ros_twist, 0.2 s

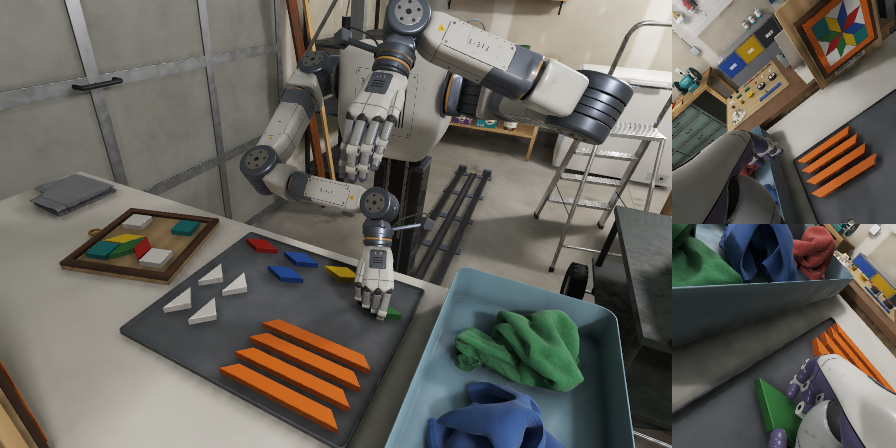R 481 158 12, 0 0 -100, 93 37 0, 20, tips 17 22 107, 17 71 109, 6 44 74, -10 40 66, -22 39 60. L 525 113 360, 0 0 -100, -100 0 0, 96, tips 15 12 123, 21 -106 124, 4 -106 125, -13 -107 122, -28 -104 102. Base. Camera 1102 347 608, -77 -37 -52, -45 89 3

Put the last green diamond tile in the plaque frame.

right_twist: {linear: {x: 0.000, y: 0.000, z: 0.000}, angular: {x: 0.00, y: 0.00, z: 0.00}}
right_gripper: {position: 0.006}
right_thumb: {thumb_x: -0.001, thumb_y: 0.005, thumb_z: -0.006}
right_index: {index_x: 0.006, index_y: -0.017, index_z: -0.014}
right_middle: {middle_x: 0.000, middle_y: -0.001, middle_z: -0.011}
right_ring: {ring_x: 0.000, ring_y: 0.000, ring_z: -0.013}
right_little: {little_x: 0.004, little_y: 0.000, little_z: -0.012}
left_twist: {linear: {x: 0.000, y: 0.000, z: 0.000}, angular: {x: 0.00, y: 0.00, z: 0.00}}
left_gripper: {position: 0.096}
left_thumb: {thumb_x: 0.000, thumb_y: 0.000, thumb_z: 0.000}
left_index: {index_x: 0.000, index_y: 0.000, index_z: 0.000}
left_middle: {middle_x: 0.000, middle_y: 0.000, middle_z: 0.000}
left_ring: {ring_x: 0.000, ring_y: 0.000, ring_z: 0.000}
left_little: {little_x: 0.000, little_y: 0.000, little_z: 0.000}
cmd_vel: {linear: {x: 0.000, y: 0.000}, angular: {z: 0.00}}
